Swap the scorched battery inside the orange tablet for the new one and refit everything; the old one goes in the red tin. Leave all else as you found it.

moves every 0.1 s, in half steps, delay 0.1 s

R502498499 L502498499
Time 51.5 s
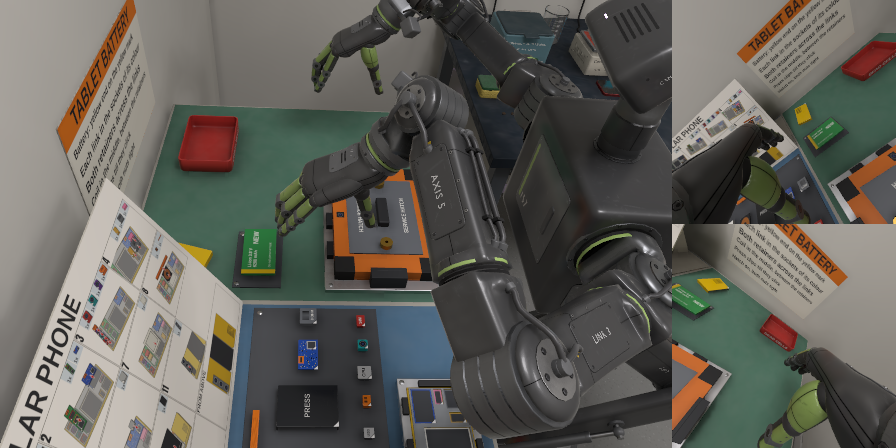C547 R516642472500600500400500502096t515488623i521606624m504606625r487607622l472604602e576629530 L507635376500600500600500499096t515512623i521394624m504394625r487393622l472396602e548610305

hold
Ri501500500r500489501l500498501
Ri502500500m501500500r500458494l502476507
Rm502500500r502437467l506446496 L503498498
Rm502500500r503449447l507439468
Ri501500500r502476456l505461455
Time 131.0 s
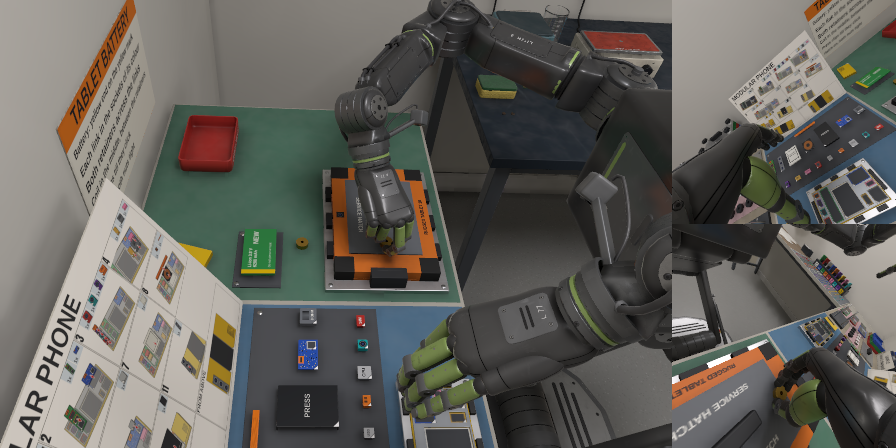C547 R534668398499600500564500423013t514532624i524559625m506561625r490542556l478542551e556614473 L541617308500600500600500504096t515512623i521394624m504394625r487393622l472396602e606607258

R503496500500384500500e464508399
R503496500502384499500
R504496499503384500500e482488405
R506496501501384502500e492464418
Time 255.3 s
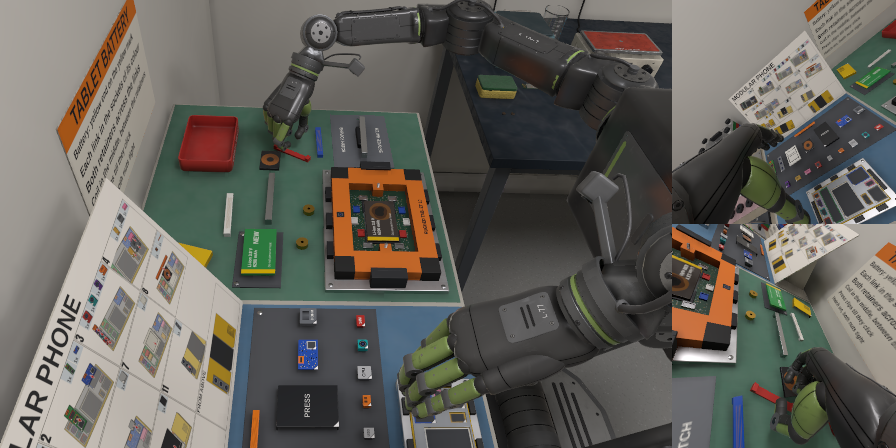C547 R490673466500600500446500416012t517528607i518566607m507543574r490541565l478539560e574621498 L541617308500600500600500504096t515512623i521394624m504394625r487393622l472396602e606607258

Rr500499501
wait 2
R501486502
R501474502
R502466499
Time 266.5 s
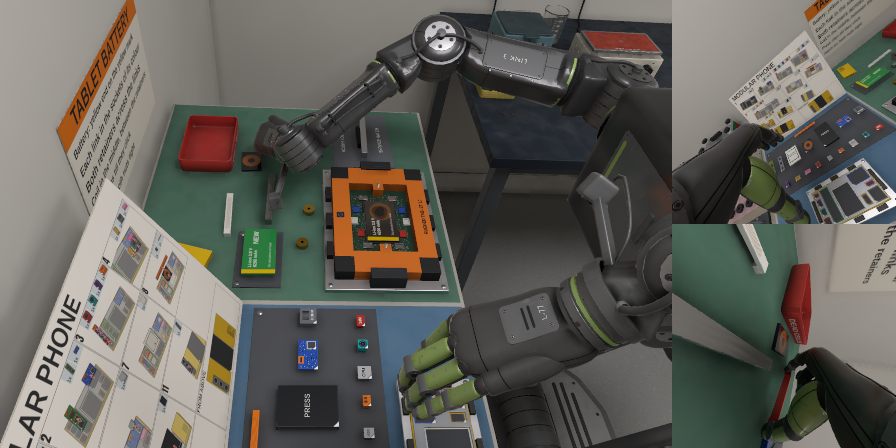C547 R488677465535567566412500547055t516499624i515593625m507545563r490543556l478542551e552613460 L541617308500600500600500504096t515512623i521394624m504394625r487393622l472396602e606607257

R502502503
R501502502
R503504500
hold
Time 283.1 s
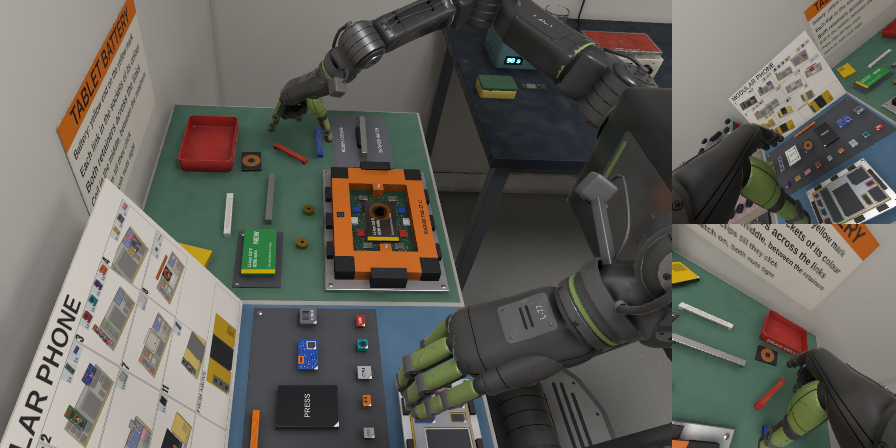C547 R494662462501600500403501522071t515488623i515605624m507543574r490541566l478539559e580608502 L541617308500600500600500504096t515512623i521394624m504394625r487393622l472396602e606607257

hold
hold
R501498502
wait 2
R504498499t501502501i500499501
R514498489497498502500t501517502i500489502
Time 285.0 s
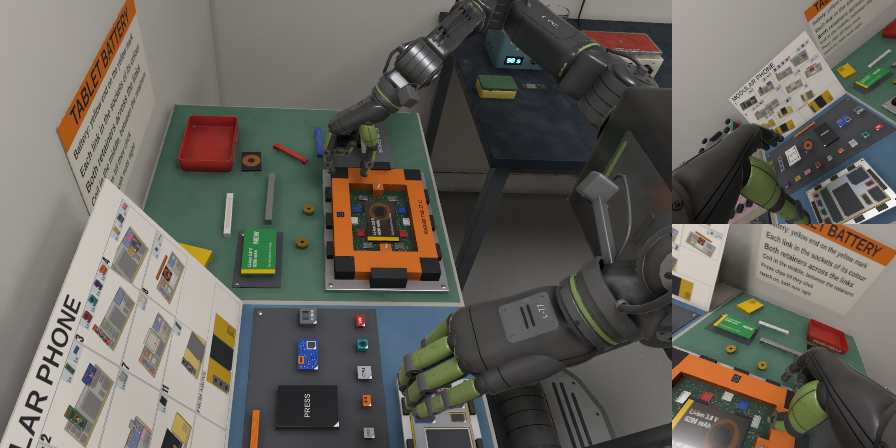C547 R519662433499595470400501506024t515518624i515572625m507543574r490541566l479539559e590612509 L541617308500600500600500504096t515512623i521394624m504394625r487393622l472396602e606607258

R544498453486492501500t500499500m500500501
R544500456486492501500r500500501l500500501e505502504
R544500456484492502500e506504505
R539506459486494501500e501508502
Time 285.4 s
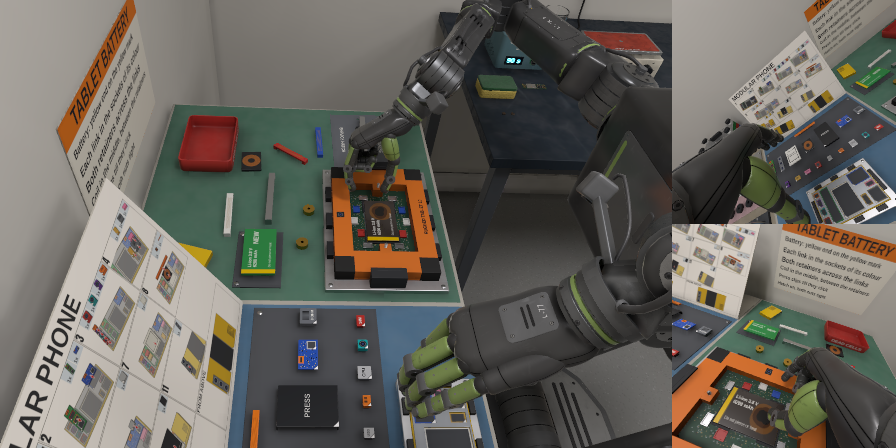C547 R529662423500591459400500500027t515518624i515576625m507543574r490540566l479539559e591613510 L541617308500600500600500504096t515512623i521394624m504394625r487393622l472396602e606606257

R533516464487494500500
R521524478
R508524494
R503516500
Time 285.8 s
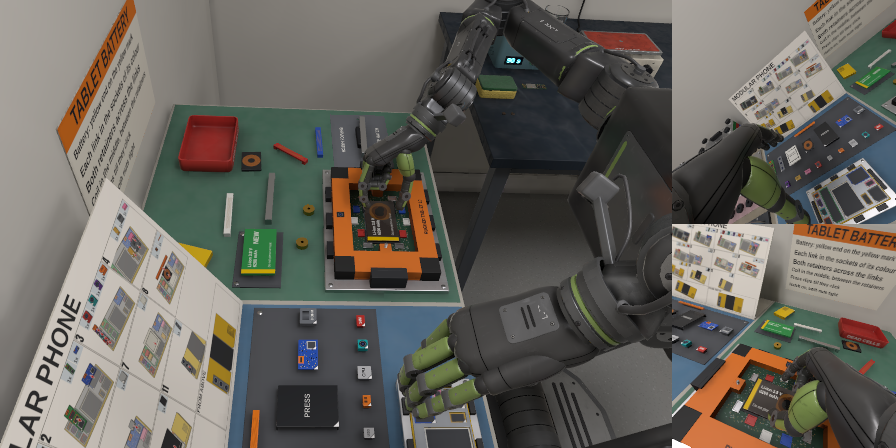C547 R533667417501589454400500497027t515518624i515576625m507543574r490540566l479539559e590616510 L541617308500600500600500504096t515512623i521394624m504394625r487393622l472396602e606607258

hold
hold
hold
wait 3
R500506497
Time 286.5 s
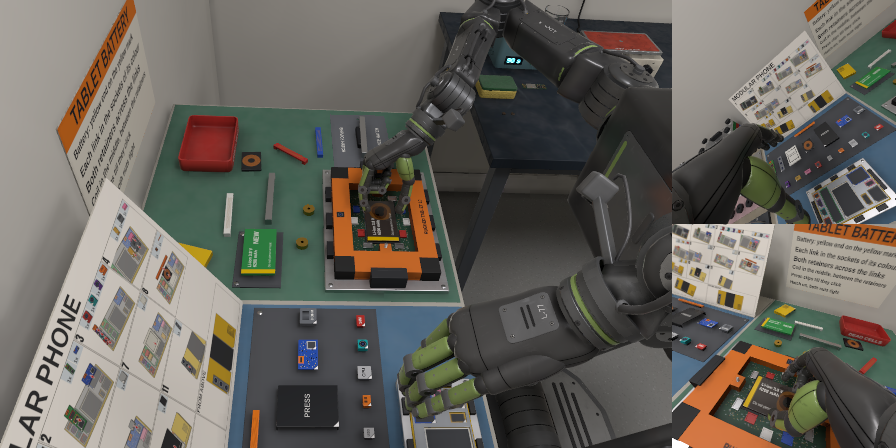C547 R533668418501589454400500497027t515518624i515576625m507543574r490540566l479539559e590616510 L541617308500600500600500504096t515512623i521394624m504394625r487393622l472396602e606607258

R499516496
R500518497
R502516499498500501500
R503512500
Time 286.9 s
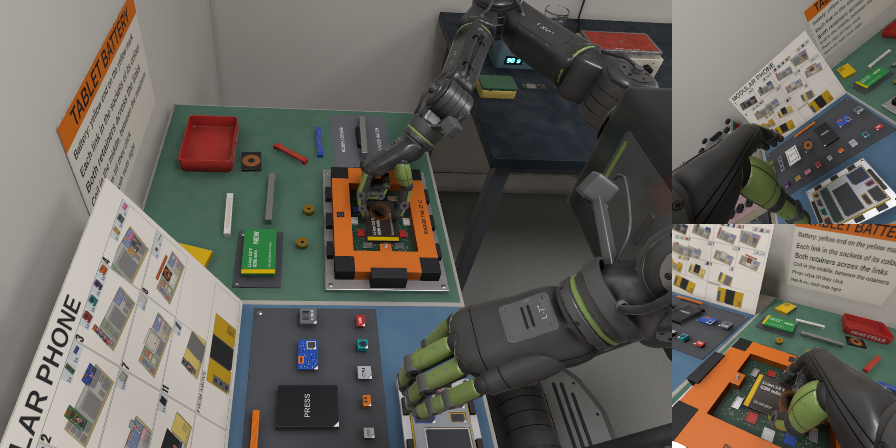C547 R533672417501588453400500497027t515518624i515576625m507543574r490540566l479539559e589618510 L541617308500600500600500504096t515512623i521394624m504394625r487393622l472396602e606607258

R501508502
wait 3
R501502502
hold
Rt499499500
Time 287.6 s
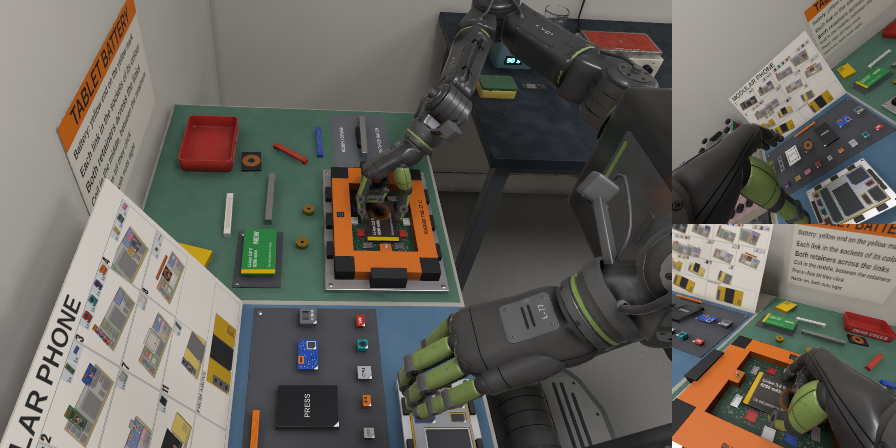C547 R533673417501588453400499497028t516517624i515576625m507543574r490540566l479539559e589619510 L541617308500600500600500504096t515512623i521394624m504394625r487393622l472396602e606607258

Ri499500500
hold
Rt498499500
hold
hold
Rt499505500i500494500
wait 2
Rt499504500i500494500
Rt499500500i500494500
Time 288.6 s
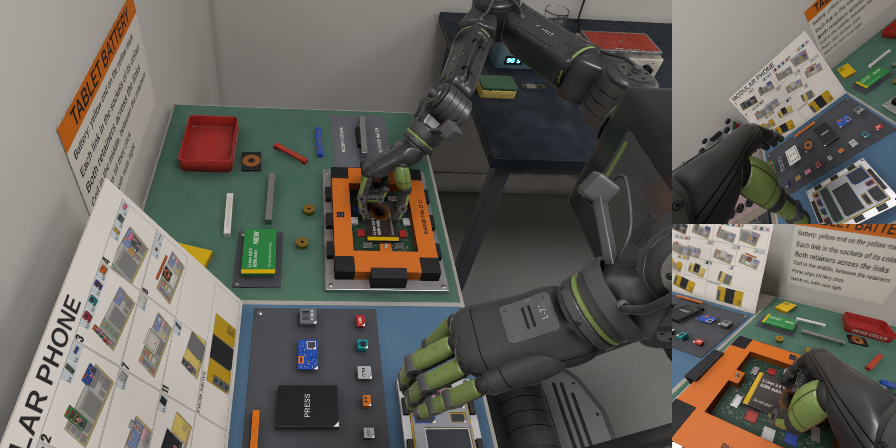C547 R533673417500588453400499497023t516519625i515572626m507543574r490540566l479539559e589619510 L541617308500600500600500504096t515512623i521394624m504394625r487393622l472396602e606607258

Rt499502499i500496499
Rt500507499i501492498m500500498r500500499l500500499
Rt500512498i501488497m500500497r500500497l500500497
Rt500513498m500500497l501500497
Ri502487497m500500497r500500497
Rm500500497r500500497l501501498
Rm500500497l500500498
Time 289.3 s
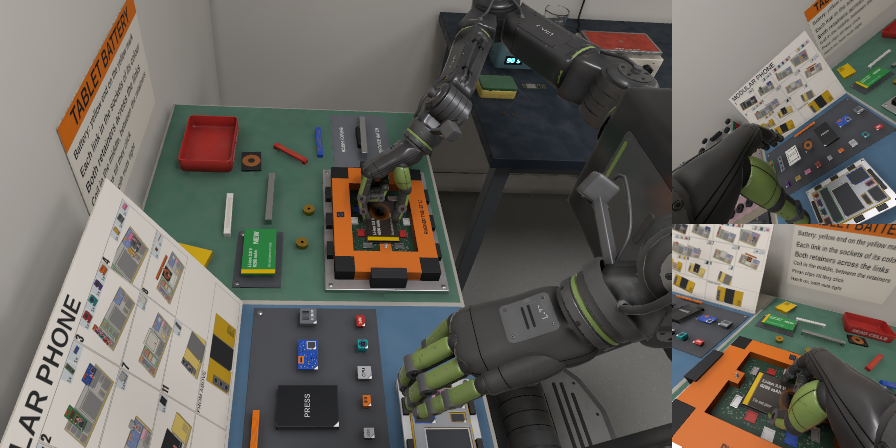C547 R533673417501588453400499497023t516520624i515572626m507543569r490540562l479540556e589619510 L541617308500600500600500504096t515512623i521394624m504394625r487393622l472396602e606607258

Rm500500497r500500497l500500498
R504496499m500500497r500500497l500500498
R504482499
R502466499m500500497r500501497l500501498
R502452499
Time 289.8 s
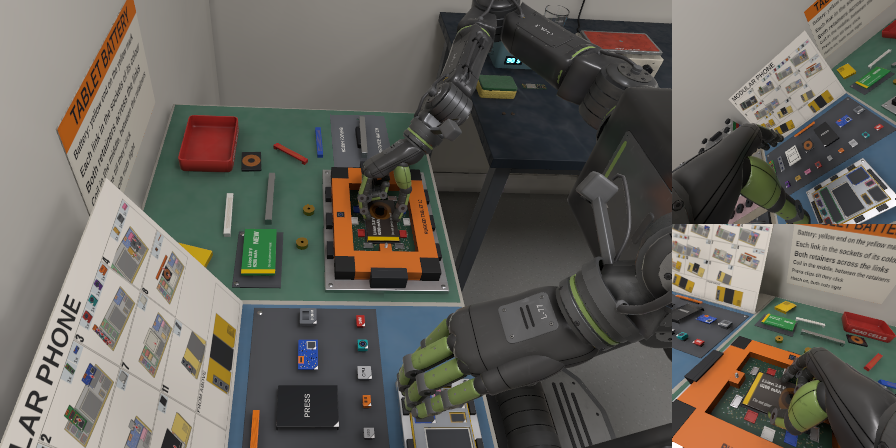C547 R533671417501588453400500497023t516520625i515573626m507543566r490540559l479540553e590617510 L541617308500600500600500504096t515512623i521394624m504394625r487393622l472396602e606607258

R503450500t500508498i501491498m500501498l500501498e503474498
R503458500t500505499i500494499r499502500l500501499
R503470500t500507499i500492499m500501500l500501500
R501486502t500508499i500491499
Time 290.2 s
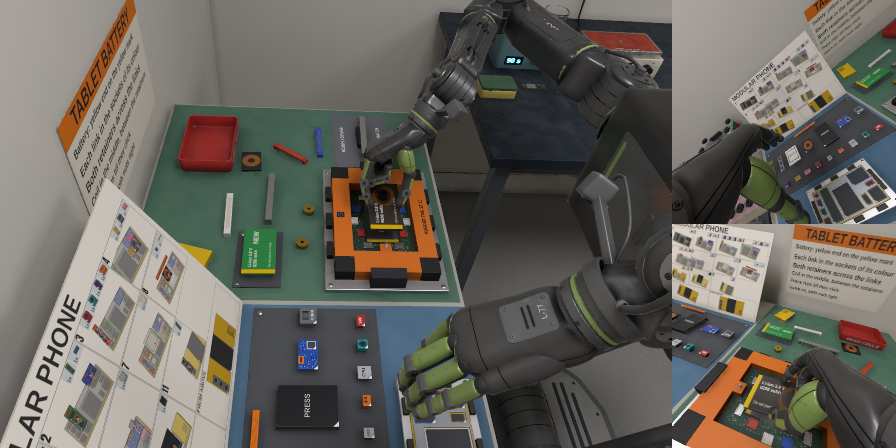C547 R533661417501588453400499497024t515519624i515572625m507544564r490542557l478541551e591613510 L541617308500600500600500504096t515512623i521394624m504394625r487393622l472396602e606607258

Rt501510498i501490498
Rt501511498i502489497m500500499r500500499
Rt501512498i502488497l500500499
Rt501513498r500501499 B504498500
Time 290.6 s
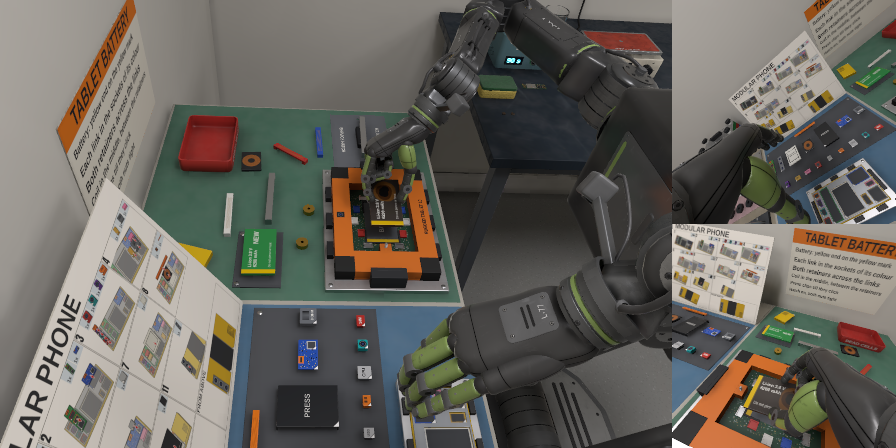C547 R533661417501588453400499497024t515519624i515572625m507545564r490542557l478542552e591613510 L541617308500600500600500504096t515512623i521394624m504394625r487393622l472396602e606607258

B515494500
B526489500
B531488500
B525490500
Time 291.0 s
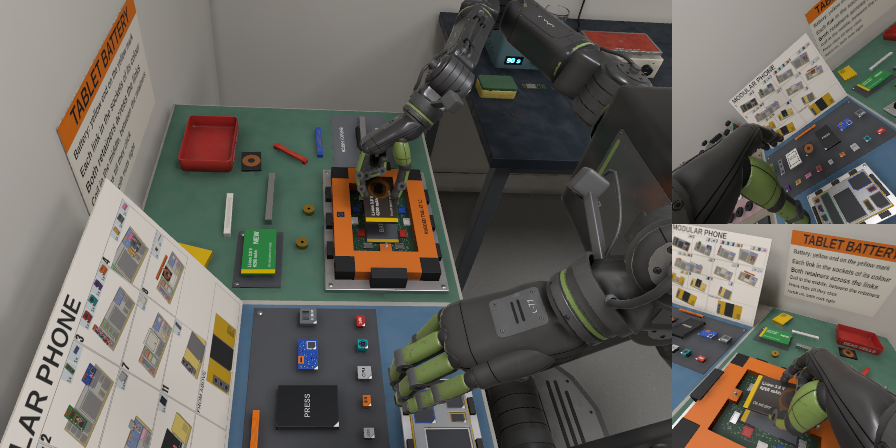C547 R526660420500588453400499497024t515519624i516572625m507544563r490543556l478542551e581613513 L534617311499600500600501504096t515512623i521394624m504394625r487393622l472396602e596607261

R500498500
hold
hold
hold
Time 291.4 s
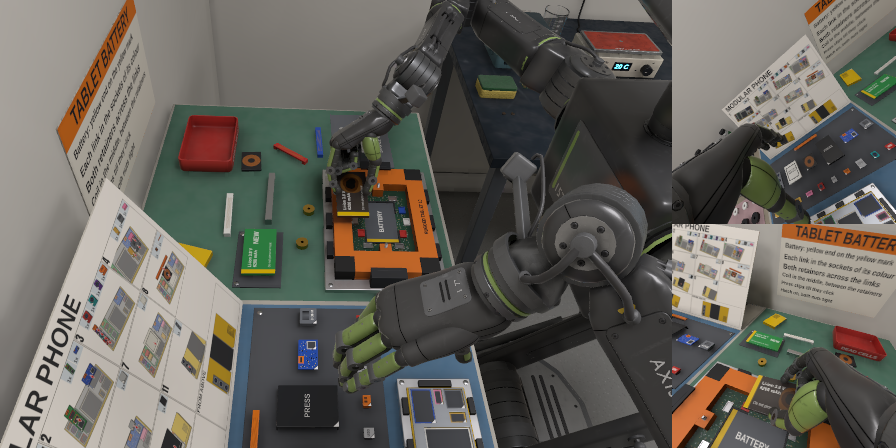C547 R521660422501588453400499497024t515519624i516572625m507544563r490543556l478542551e579613515 L529617313500600500600500504096t515512623i521394624m504394625r487393622l472396602e594607262

hold
hold
hold
hold
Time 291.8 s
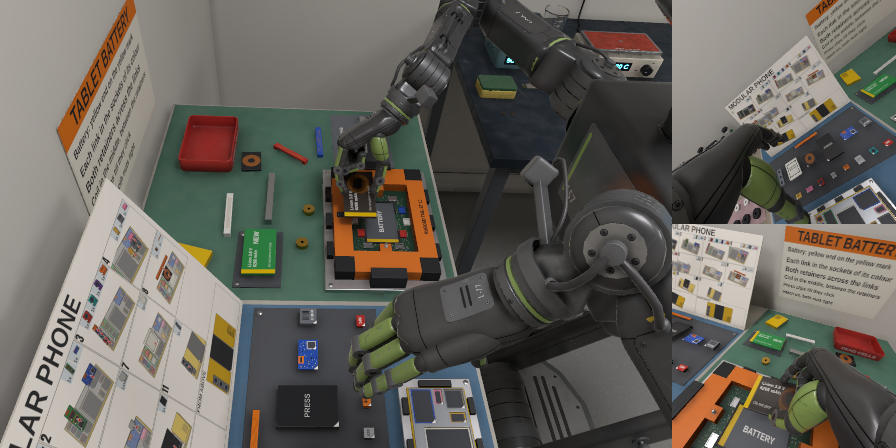C547 R521661421501588453400500497024t515519624i516572625m507544563r490543556l478542551e578613514 L528617313500600500600500504096t515512623i521394624m504394625r487393622l472396602e594607262

hold
hold
R483498513500502500500
R460498526500504500500
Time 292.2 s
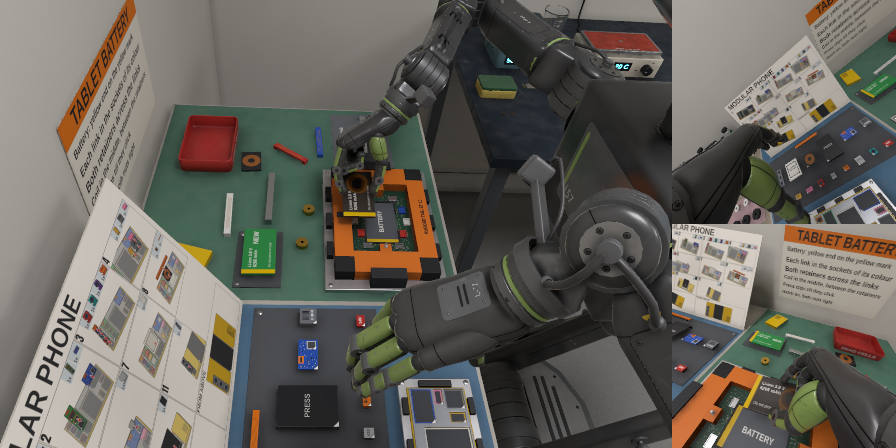C547 R521660422501588453400499497024t515519624i516572625m507544563r490543556l478542551e579613515 L529617313500600500600500504096t515512623i521394624m504394625r487393622l472396602e594607262

R441498538500506500500
R428498548500508500500
R419498555500510500500
R414496556500510503500
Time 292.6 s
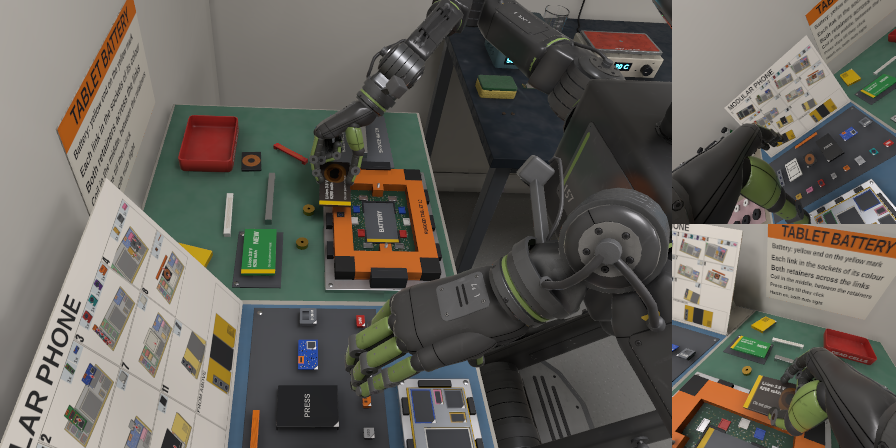C547 R506661431499588453400500502024t515519624i516572625m507544563r490543556l478542551e578614514 L529617313500600500600500504096t515512623i521394624m504394625r487393622l472396602e594607262

R411498559500510503500e480496488
R411498559500510500500e475494484
R413496557501512502500e474494482
R414498556501512502500
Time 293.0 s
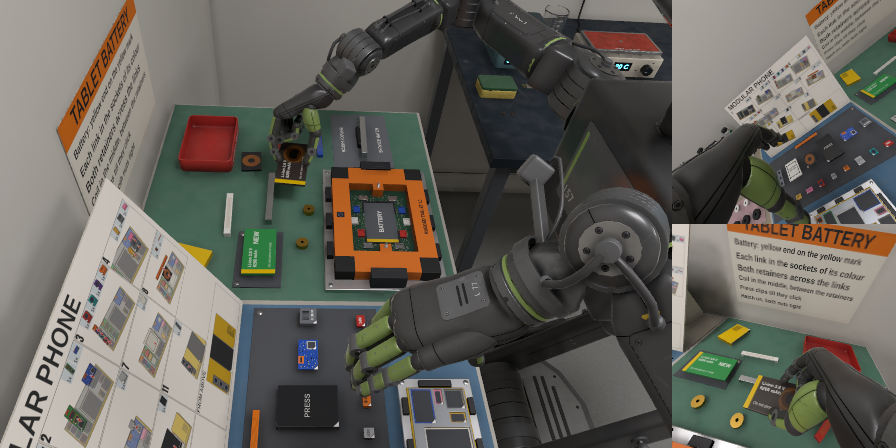C547 R486661443495588453400500510024t515519624i516572625m507544563r490543556l478542551e573613511 L529617313500600500600500504096t515512623i521394624m504394625r487393622l472396602e594607262

R413496557500510503500
R414496559500510503500
R414496559501512502500
R413496557500512500500
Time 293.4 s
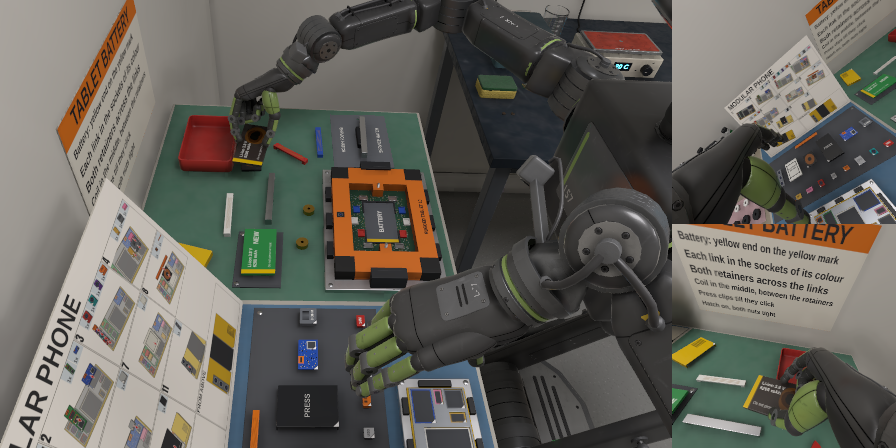C547 R466660456491588454402499517024t515519624i516572625m507544563r490543556l478542551e564615504 L529617313500600500600500504096t515512623i521394624m504394625r487393622l472396602e594607262

R419498552500510500500
R430502547501508502500
R453512531501506502500
R479524516501504502500 L503498500
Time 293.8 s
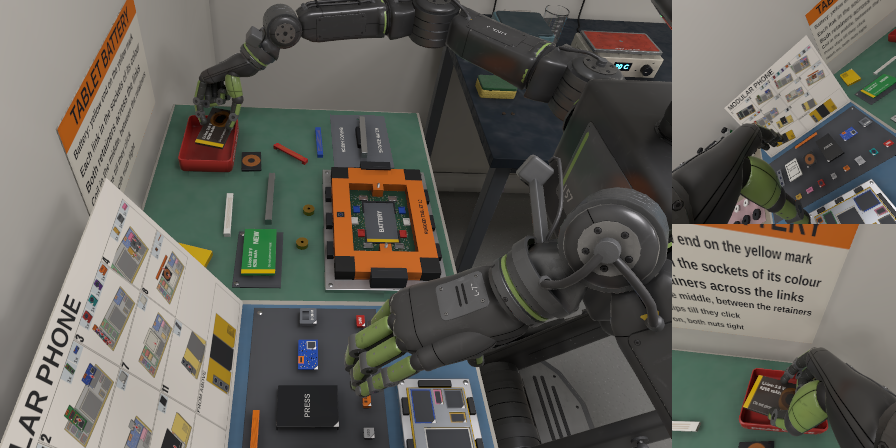C547 R449661467488588454403499524024t515519624i516572625m507544563r490543556l478542551e554619494 L528617313500600500600500504096t515512623i521394624m504394625r487393622l472396602e594607262

R495516506
hold
hold
hold
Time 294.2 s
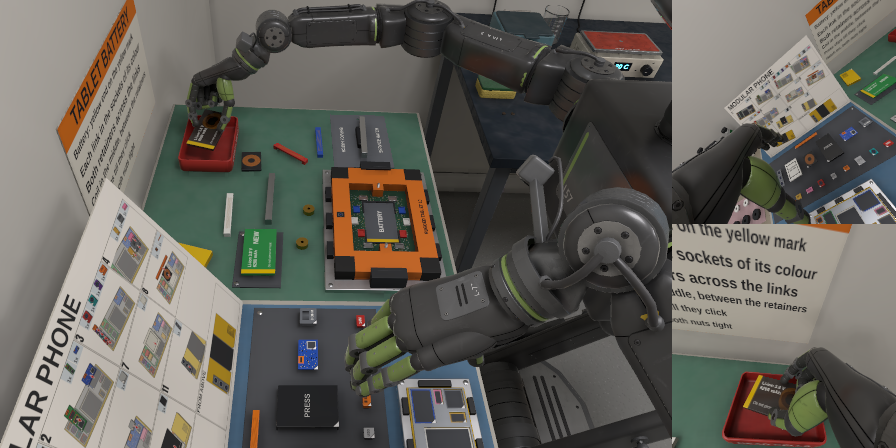C547 R447664468487588455403499525024t515519624i516572625m507544563r490543556l478542551e553620493 L529617313500600500600500504096t515512623i521394624m504394625r487393622l472396602e594607262

hold
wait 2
R503512500e496500495 Le498498501
R504528499
R503536498
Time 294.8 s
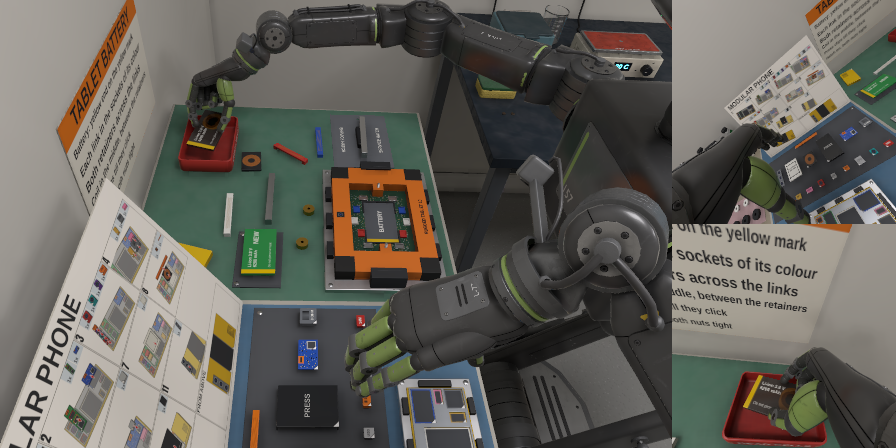C547 R447667468487588455403499525024t515519624i516572625m507544563r490543556l478542551e553621493 L529617313500600500600500504096t515512623i521394624m504394625r487393622l472396602e594607262

R503538500
R503530500
R503520500
hold
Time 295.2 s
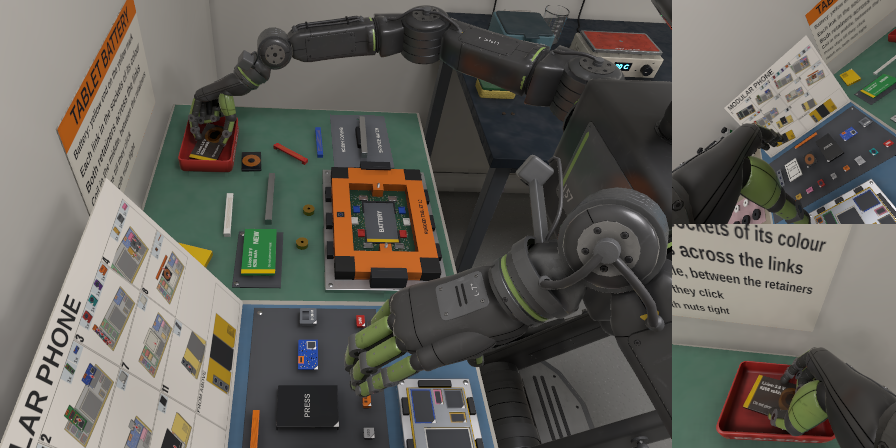C547 R448674468487588455403499525024t515519624i516572625m507544563r490543556l478542551e553624493 L528617313500600500600500504096t515512623i521394624m504394625r487393622l472396602e594607262

hold
R502500499m500501500
Rt501509498i501492498m500500502r500499501l501499501
Rt500503500i500499500m500499507r500499504l500499503
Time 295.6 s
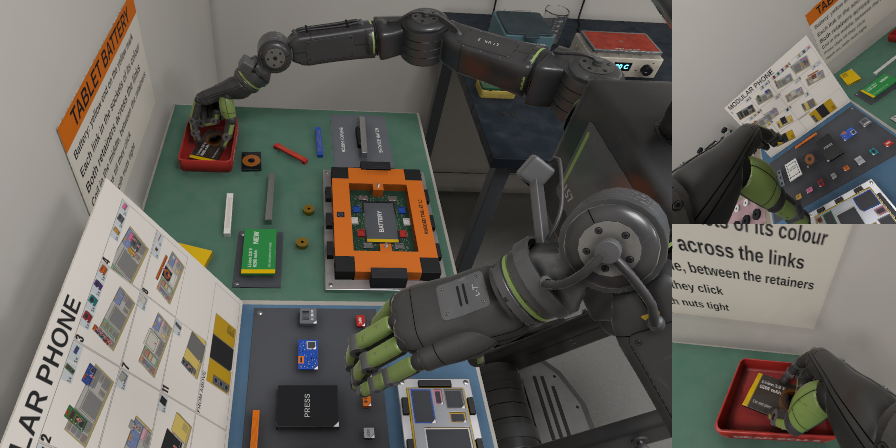C547 R448675468487588455403499525024t515519624i516572625m507545563r490543556l478541551e553625493 L529617313500600500600500504096t515512623i521394624m504394625r487393622l472396602e594607262

R503498500t500499500i500504500m500500508r500496507l501497506
Rt499498500i499504500m499500506r500498507l501498507
R503498500500500500500t499497500i499504500m499500505r500499505
Rr500500502
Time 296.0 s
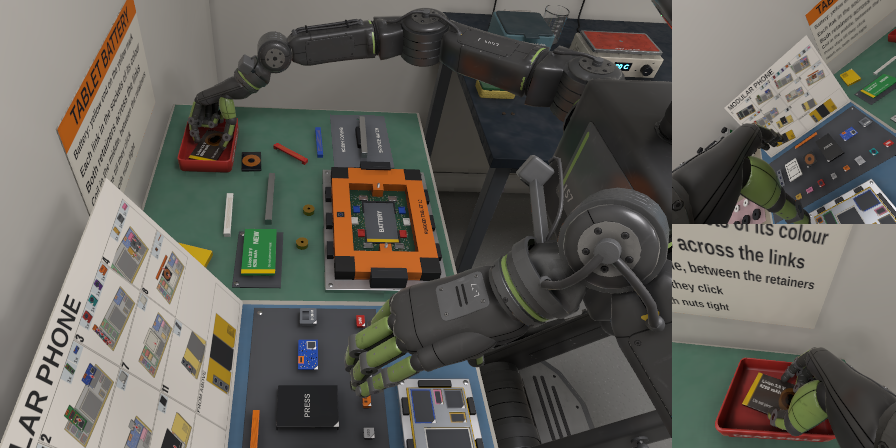C547 R448675468487588455403499525027t515518624i515576625m506544572r490540564l479539558e553625493 L528617313500600500600500504096t515512623i521394624m504394625r487393622l472396602e594607262

Rm500500502r500500502l500500501
Rt499498500m500500501
hold
R503496500
R503494500
R501490502t500499500
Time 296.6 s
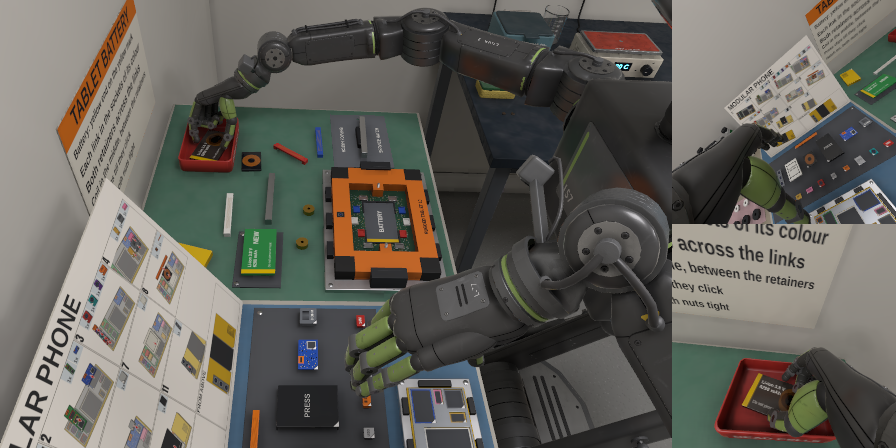C547 R448675468488588455403499525029t515517624i515577625m506544574r490540566l479539559e553624493 L529617313500600500600500504096t515512623i521394624m504394625r487393622l472396602e594607262

R500482500t500501500
R502476499
R502470499
R503466500
